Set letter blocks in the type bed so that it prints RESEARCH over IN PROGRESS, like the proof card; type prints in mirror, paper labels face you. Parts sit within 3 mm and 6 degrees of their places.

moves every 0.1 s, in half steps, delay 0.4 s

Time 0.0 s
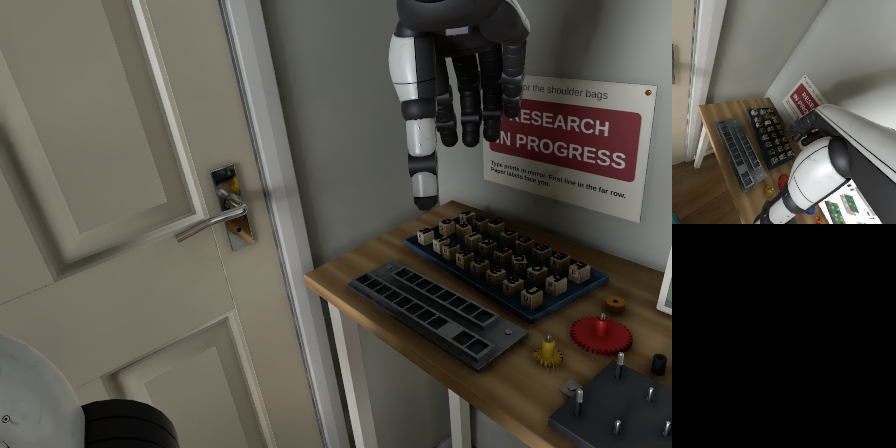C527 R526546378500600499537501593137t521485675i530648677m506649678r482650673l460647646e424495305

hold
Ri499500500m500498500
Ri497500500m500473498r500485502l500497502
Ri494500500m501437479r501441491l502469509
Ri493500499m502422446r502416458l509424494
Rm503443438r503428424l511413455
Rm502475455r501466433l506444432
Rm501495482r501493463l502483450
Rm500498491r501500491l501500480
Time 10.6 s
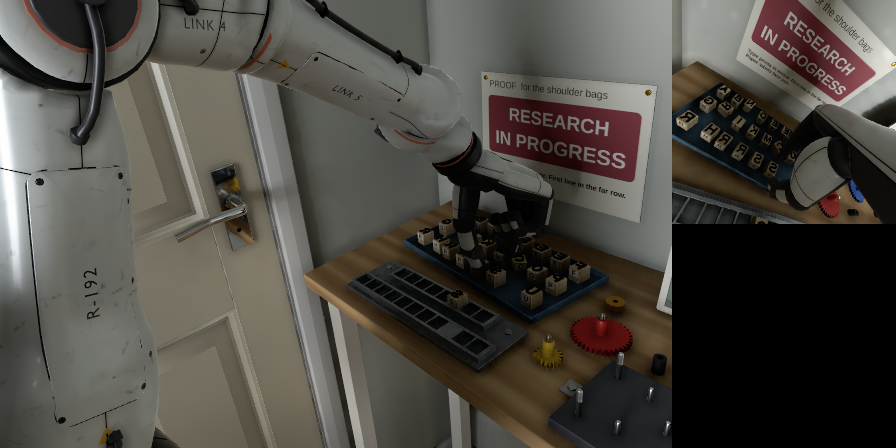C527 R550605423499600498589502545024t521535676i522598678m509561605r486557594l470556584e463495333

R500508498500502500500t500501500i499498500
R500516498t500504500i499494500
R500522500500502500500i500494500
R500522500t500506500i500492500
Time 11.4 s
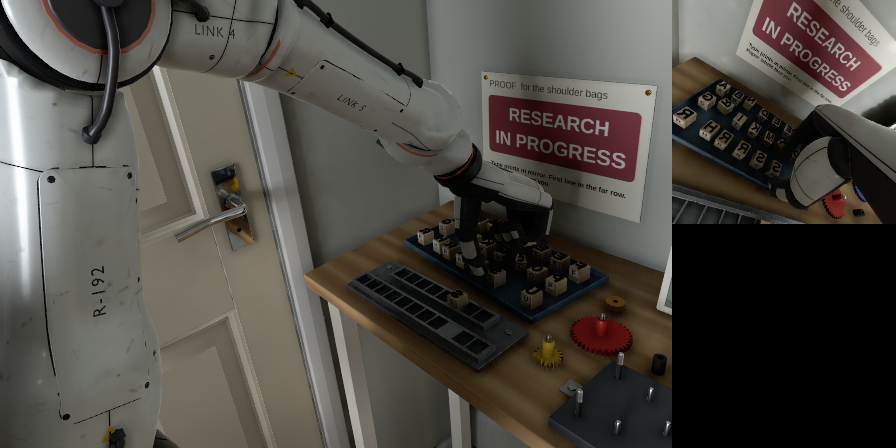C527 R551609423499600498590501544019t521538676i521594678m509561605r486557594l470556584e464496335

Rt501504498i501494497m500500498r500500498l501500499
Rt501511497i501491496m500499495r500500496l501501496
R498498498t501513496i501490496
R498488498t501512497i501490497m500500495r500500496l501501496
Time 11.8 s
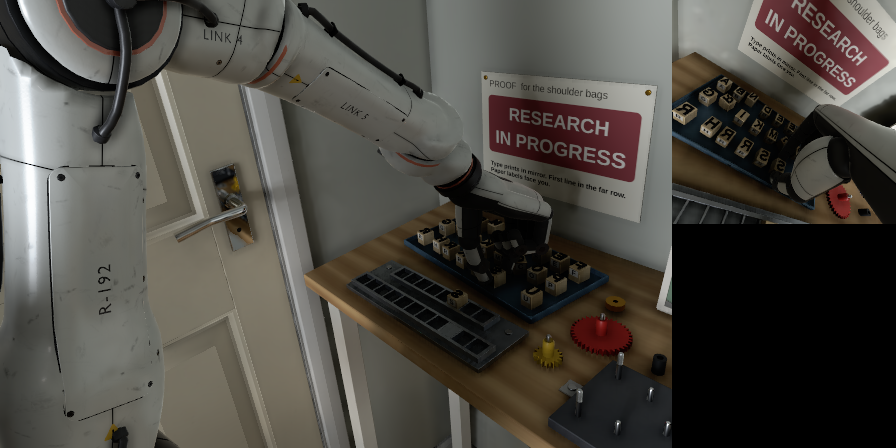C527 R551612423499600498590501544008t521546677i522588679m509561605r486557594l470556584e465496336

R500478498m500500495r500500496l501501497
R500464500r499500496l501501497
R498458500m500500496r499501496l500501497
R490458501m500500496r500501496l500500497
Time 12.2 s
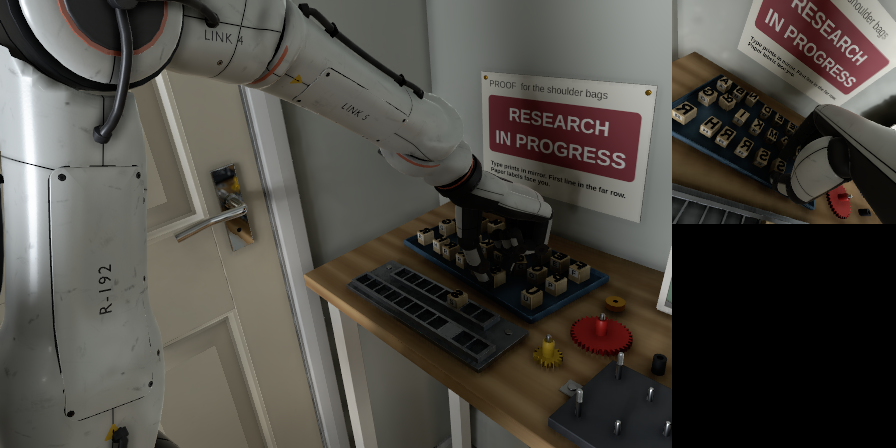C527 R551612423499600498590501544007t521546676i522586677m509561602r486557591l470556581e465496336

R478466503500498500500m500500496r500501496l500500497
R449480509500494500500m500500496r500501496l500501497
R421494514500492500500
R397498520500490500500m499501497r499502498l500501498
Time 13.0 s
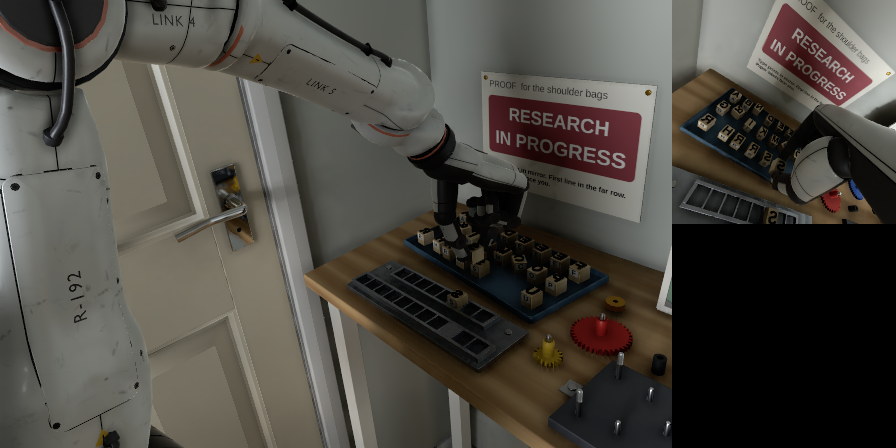C527 R540601425500600499588500547007t521546676i522586677m510561592r486559581l469559574e458494329

R407506517500492504500
R439510513500494504500
R468510506500496504500
R488508501
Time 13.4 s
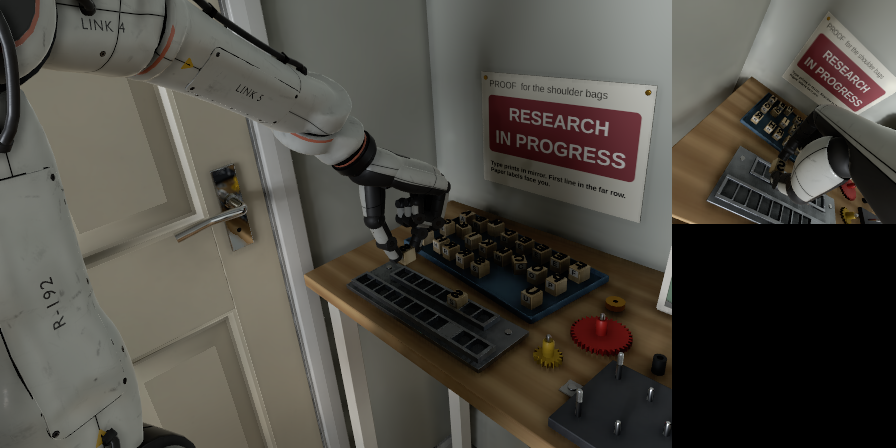C527 R514601431501600499584499554008t521546676i522586677m510563589r485560580l469560572e451492323

R498506500
hold
hold
hold
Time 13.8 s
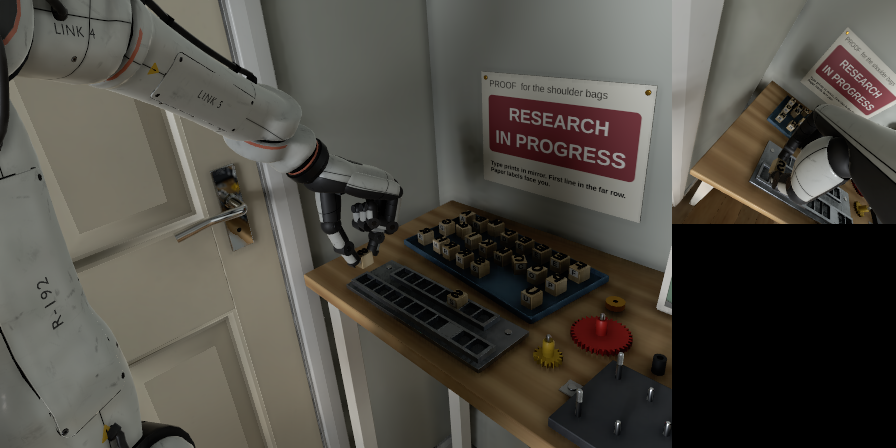C527 R500603434501600499581500558008t521546676i522586677m510564589r485561580l469560572e449492322

R500508500498500502500
R502518500496502502500
R502524500498502502500
R502522500
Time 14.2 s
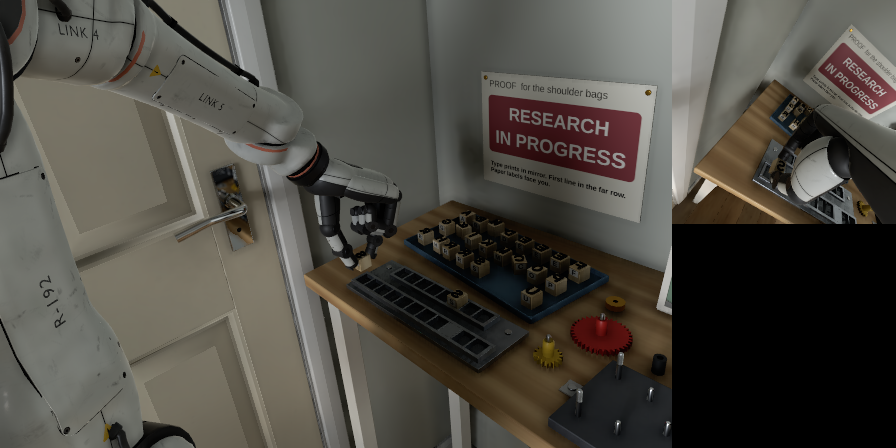C527 R499604434500600499581501558008t521546676i522586677m510564589r485561580l469560572e450492322

R500520498500500502500
R500518498t501508498i501492498
R500514498t500503499i500497499
R500508498t500499500i500501500
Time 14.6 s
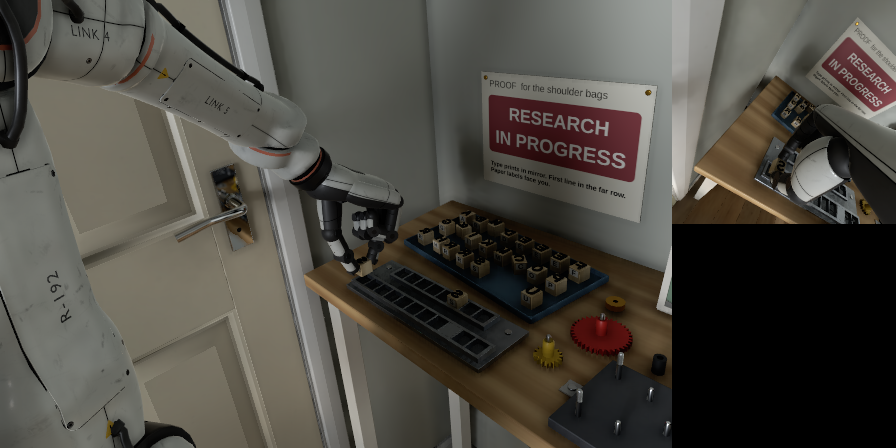C527 R499607434498600497582503557008t521546676i522586677m510564589r485561580l469560572e451492325

Rt500499500i500501500
R500500498t500498500i500502500
Rt500498500i500502500
Rt500495500i500504500
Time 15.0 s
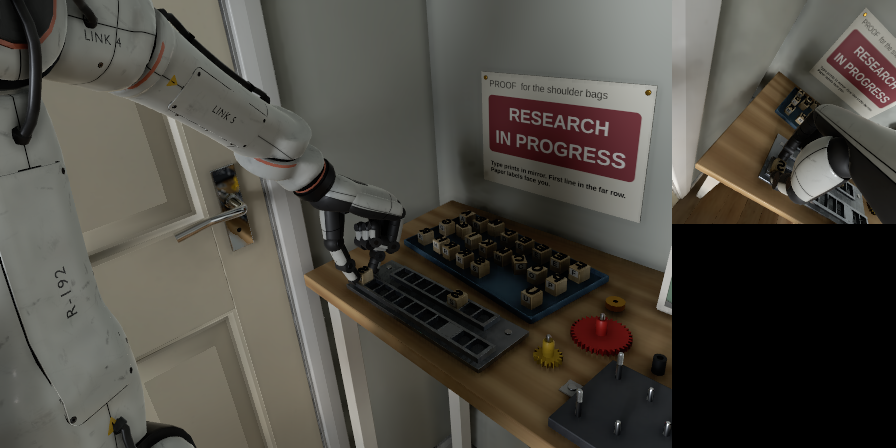C527 R499611434497600497582504557008t521546676i522587678m510564589r485561580l469560572e451493327

Rt500496500
Rm500500502r500499501l500499501
R500496498i499502500m500499507r500500505l501497504
R500488498t500499500m500499506r501498505l501495506
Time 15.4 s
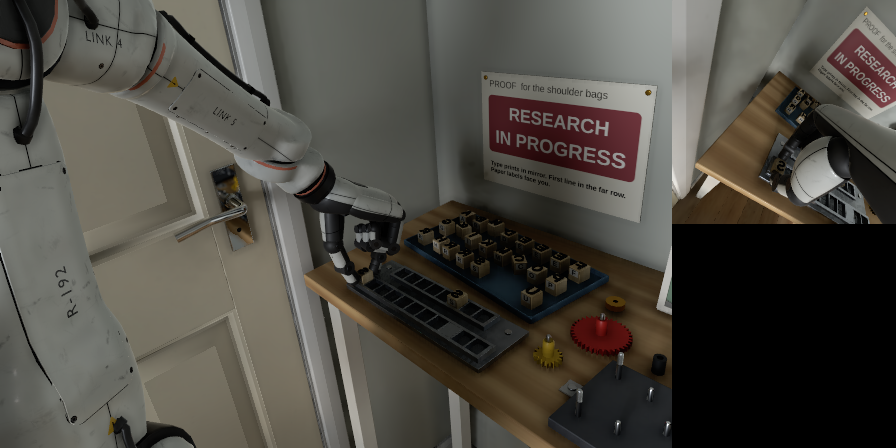C527 R499612434498600497582504557012t521543676i522589678m510564589r485561580l469560572e451493328

R500478500t500496500i499505500m499499510r501498509l500498505
R500470500t500495500i500504500m499500506r501499506l500499503
R502464500m499501506r499500505l501500502
R508466504m500500503r499500503l501500502
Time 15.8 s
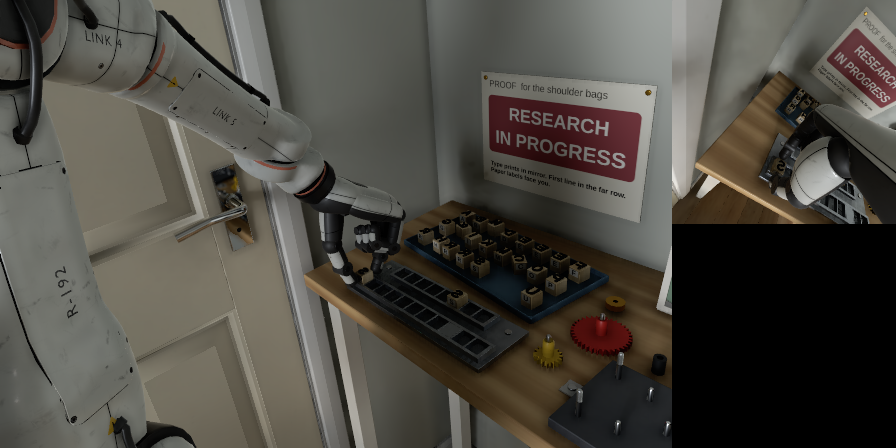C527 R499611434497600497582504557017t521540676i522593678m510563593r485560583l469558575e451493327

R521474517502502500500m500500503r499500503l501500502
R544486541506508502500m500500503l501500502
R569494562510512505500m500500503r500499502l501500502
R586498577512512505500l501500503
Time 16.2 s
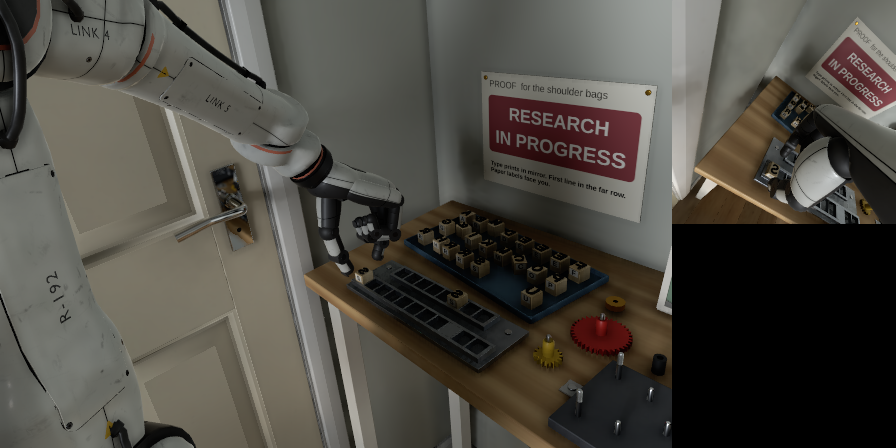C527 R500605434498600497582504557024t521535676i521598678m509562601r486558590l469556579e450492325

R594500581512512503500r500499501
R588502577512514501500l500500502
R569506560512512501500
R544508539510508499500
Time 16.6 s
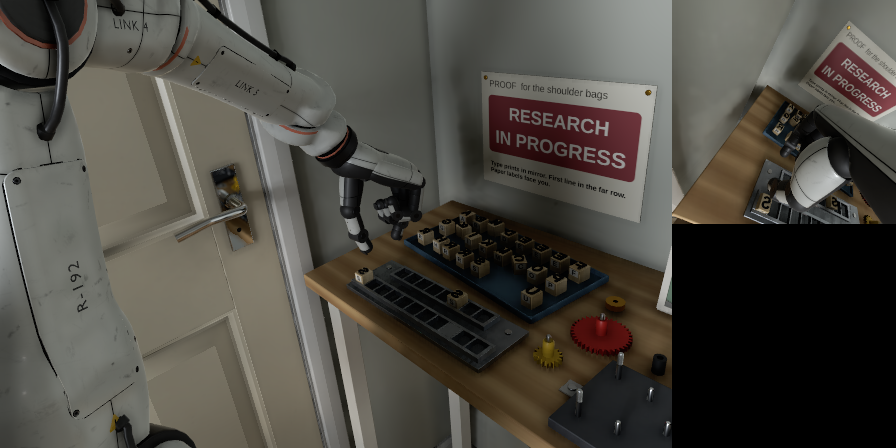C527 R511602445495600502585503552024t521535676i522598678m509562604r486558593l470556582e454494332

R521510517
R508506504
R502504500
hold
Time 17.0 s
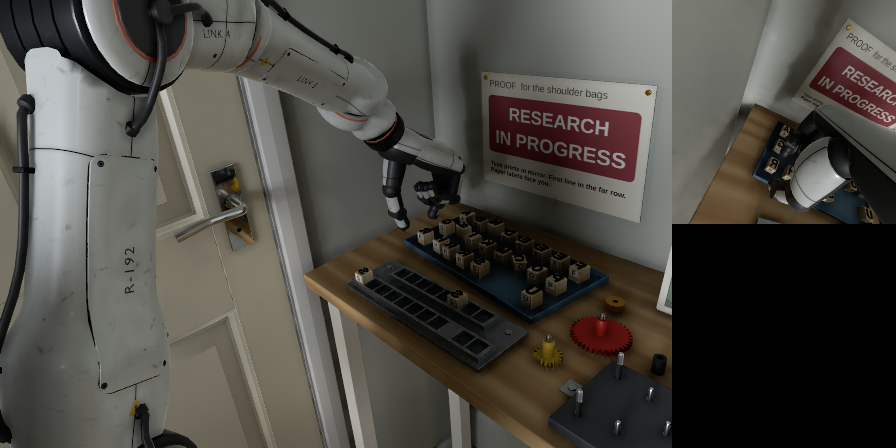C527 R528603461492599509589503545024t521535676i522598678m509562605r486557594l469556584e463499348

R498500498502500500500
hold
hold
R500510498t501503500i500497500
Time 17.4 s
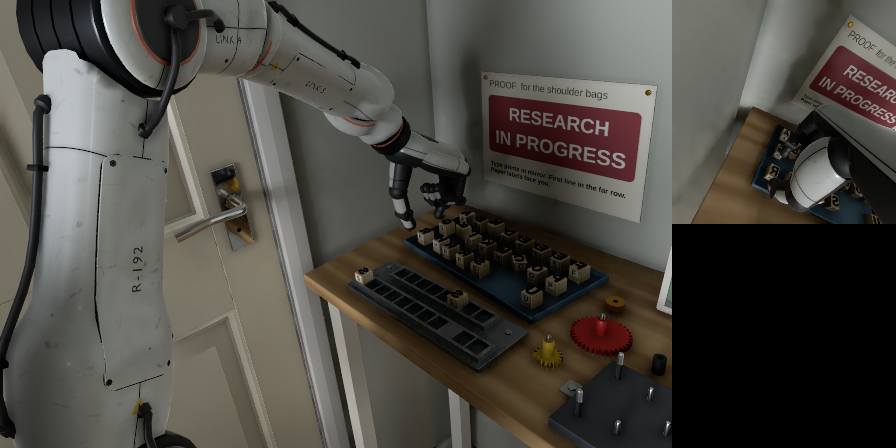C527 R530605462494599511590501544024t521535676i522598678m509562605r486557594l469556584e465501350

R500520498i500496500
R500524498t501504500i500496500
R500522498t500505500i500494500
R500518498t500510500i501489500
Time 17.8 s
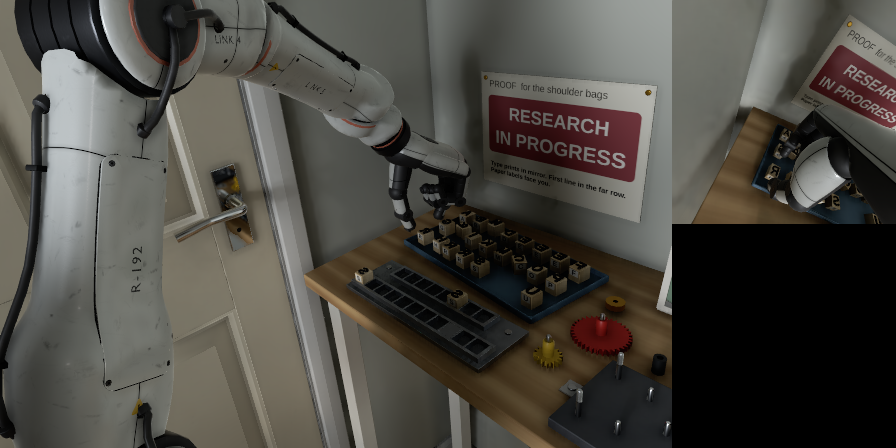C527 R530605462494599511590501544024t521535676i522598678m509562605r486557594l469556584e465501350

R500512498i501489500
Rt500508501i500495500
R500500498t500499500
Rt500503498i500494498m500500498r500500498l501500499
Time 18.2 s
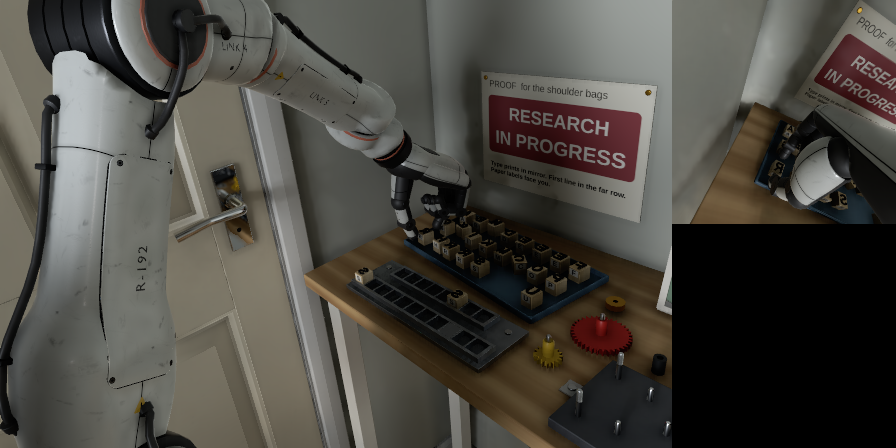C527 R530611462493599511590501544016t522540676i522593678m509562605r486557594l469556584e465502352

Rt501508496i502489496m500499495r500500496l501501496
R500496498t501511496i502488496r500500496
R500488498t501512497m500500495r500500496l501501496
R500476498m500500495r500500496l501501497
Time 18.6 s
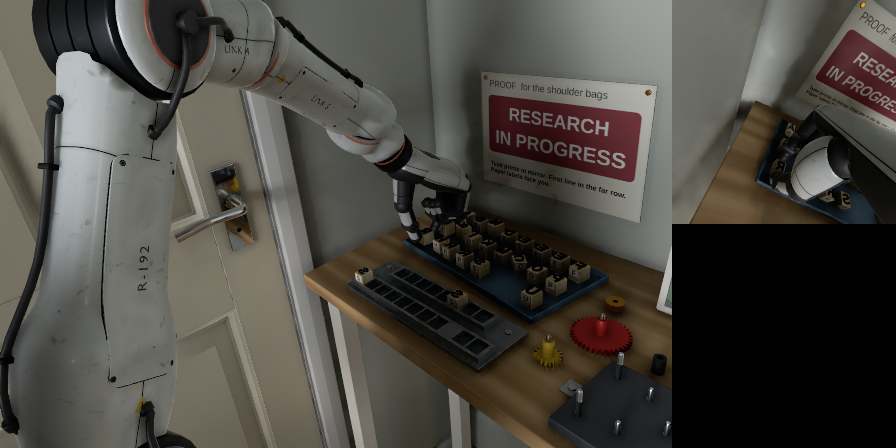C527 R530612462494599511590501544009t521545677i522587679m509562605r486557594l469556584e466502352

R500464498r500501496l501501497
R498458496m500500496r500501496l500501497
R496460492m500500496r500501496l500501497
R493466482500498500500
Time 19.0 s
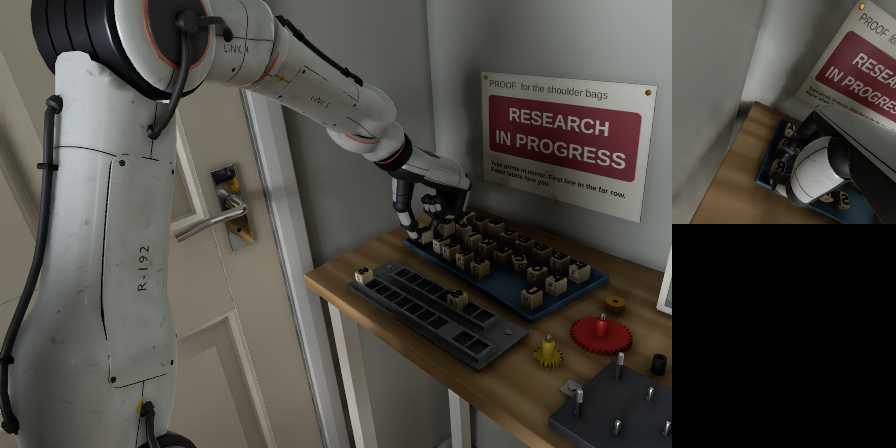C527 R530611462494599511590501544007t522545676i523585677m509562599r486557589l470557580e466502352

R482482457500494500500m500500496r500501496l500501497
R470492432500492500500
R461496410500492500500m500501497r500501497l500501497
R458498399500490502500m500502498r499502498
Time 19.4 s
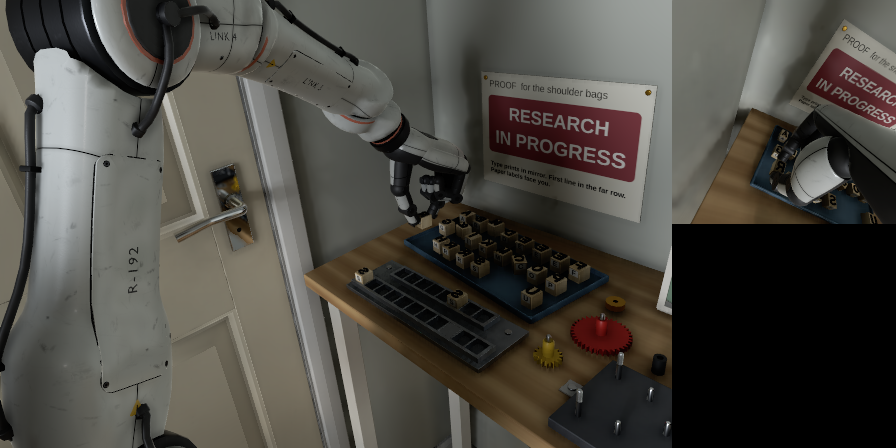C527 R529603461494599512590500545007t522545676i523585677m509562594r486558584l470558576e464500349

R454500393498488502500
R454500397498488502500
R459502406498490502500
R466506422498492502500
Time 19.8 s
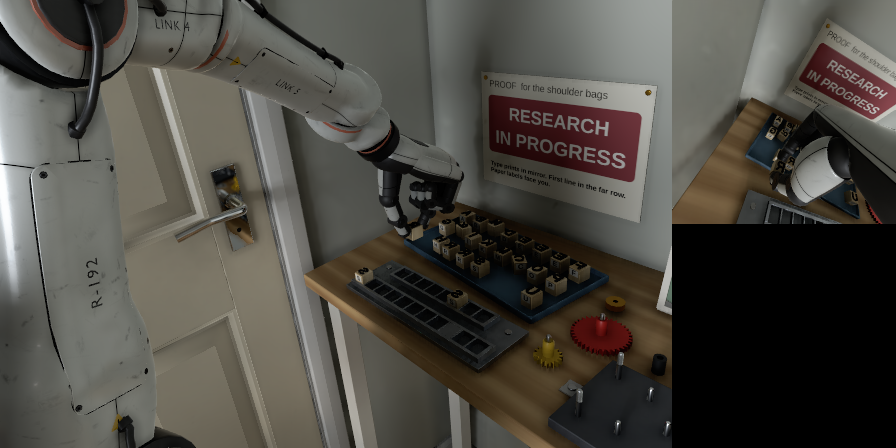C527 R522601445494599512587500550007t522545676i523585677m510562590r486559580l469559573e458495336

R477510449496494502500
R487512473
R496510492498498502500
R500508498
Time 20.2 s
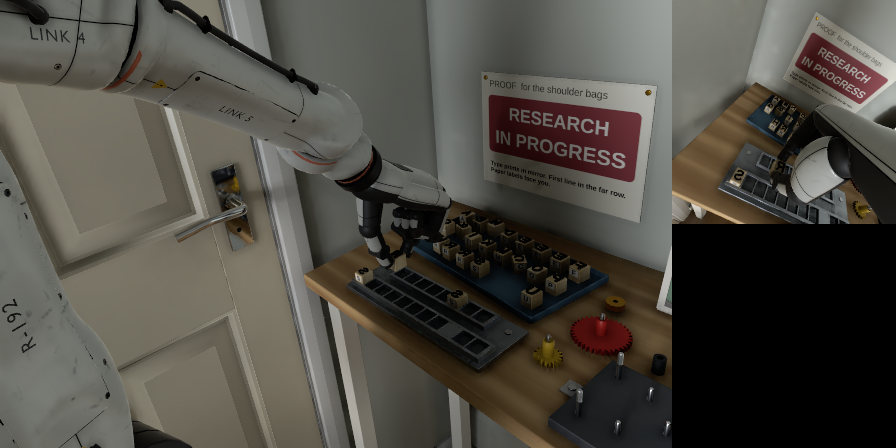C527 R513601424493599512583499556008t522545676i523585677m510564590r485560580l469559572e448492316

R500504500498500502500
hold
hold
hold
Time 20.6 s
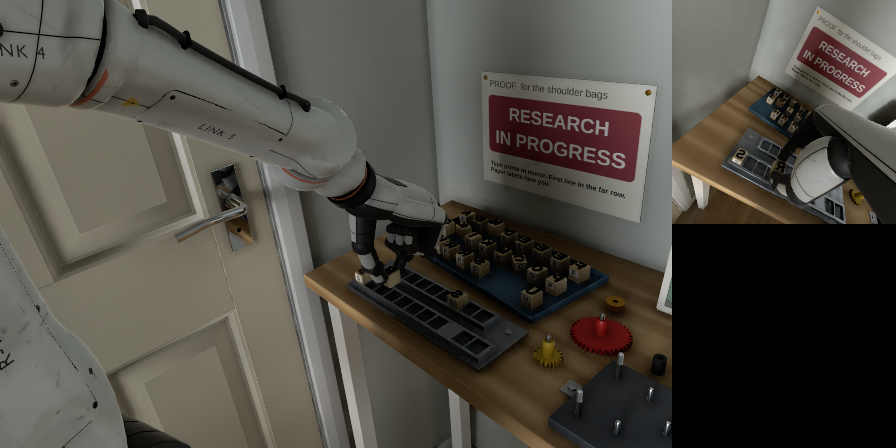C527 R510603419492599511581500558008t521545676i523585677m510564590r485560580l469559572e444492310

R500508500500502500500
R500516500500506500500
R500522500
R500522500
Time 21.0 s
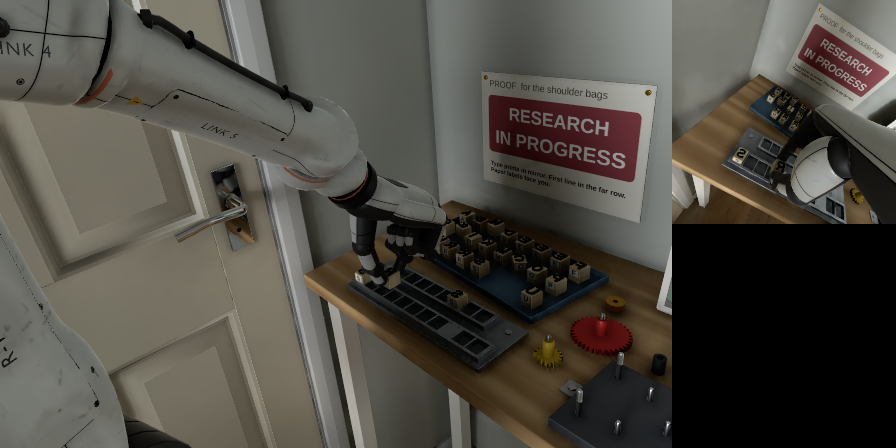C527 R510604419492599510581501558008t521545676i523585677m510564590r485560580l469559572e445492311

R502520498500502500500
R502518498t501508498i501493498r500501500
R500512498t500503499i500498499
R500510498t500499500i500501500r500499500
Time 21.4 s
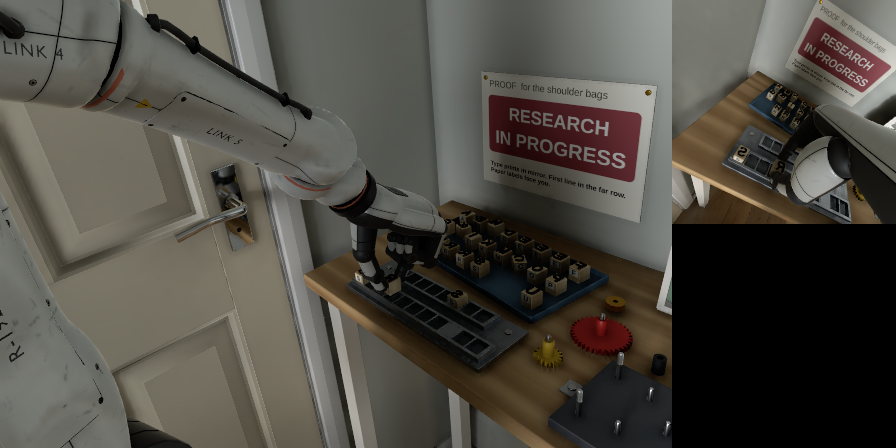C527 R510608419492599510583501556008t521545676i523585677m510564590r485560580l469559572e446492312

Rt500498500i500501500r500499500
Rt500498500i500501500
Rt500498500i500502500
Rt500496500i499506500m500499502r500500502l500499502
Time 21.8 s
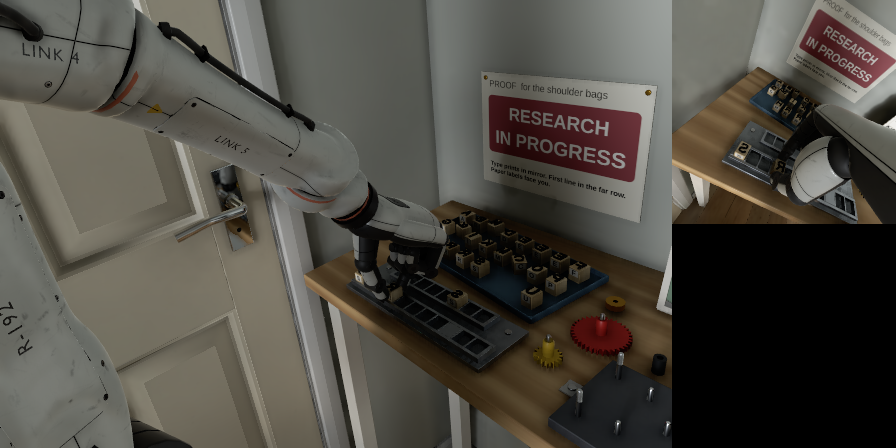C527 R510611419492599510583502556009t521545676i522586678m510564590r486560580l469559572e447492315

Rt500495500i499506500m500501505r500497504
Rt500497500i499505500m500499506r500498508l500499506
R500496500m500496507l502496506
R498490500m499498509r500500505l501498508
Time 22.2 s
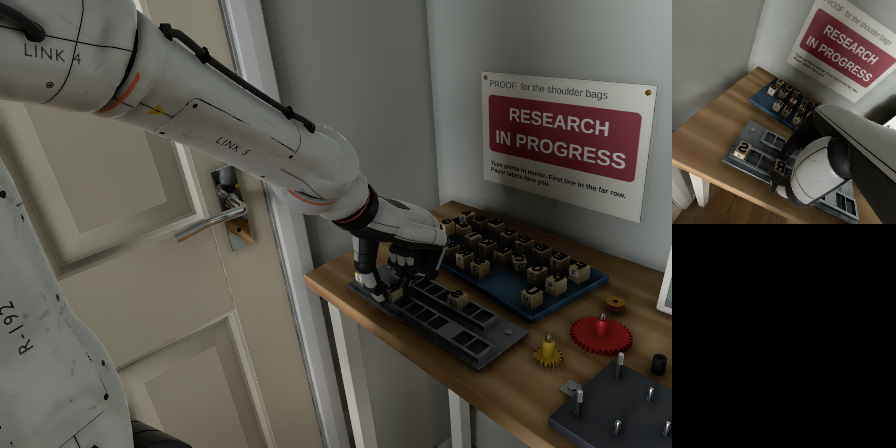C527 R510612419492599510583501555013t521542676i523588678m510564590r486559580l469559572e447492315

R498480498t500497500i499504500m499501506r500500503
R500468498m499502505r500500503l500501504
R502464500i500503500m500500503r500500503l501500502
R508466506t500498501m500500503r500500503
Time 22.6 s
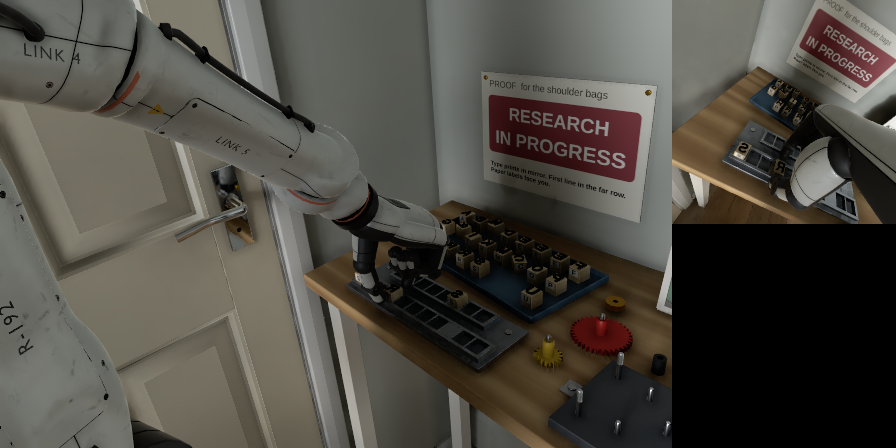C527 R510611419492599510583501555018t521538676i522594678m510561597r486557588l469556579e447492315

R519474519498502498500m500500503r500500503l501499501
R540486542494504496500
R561496564492508496500m500500501
R578498580490510493500
